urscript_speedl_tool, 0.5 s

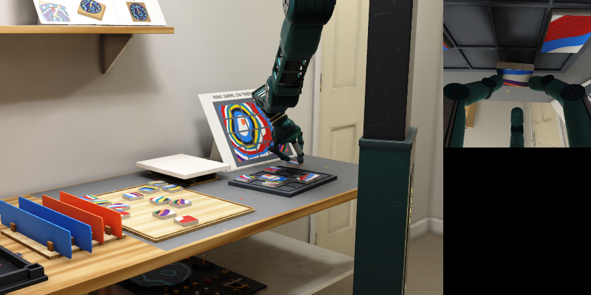R 252 411 1948, 36 81 46, -44 -29 85, 45, tips 0 -30 154, 23 13 154, -32 18 152. Base. Camera 479, 0 19 98, 100 0 0

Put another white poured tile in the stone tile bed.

speedl(in_tool([0.025, -0.006, 0.031, 0.05, 0.06, -0.11]), a=5)
rq_move(203)
set_thumb([0.000, 0.000, 0.000])
set_index([0.000, 0.000, 0.000])
set_middle([0.000, 0.000, 0.000])
set_base([0.000, 0.000, 0.000])
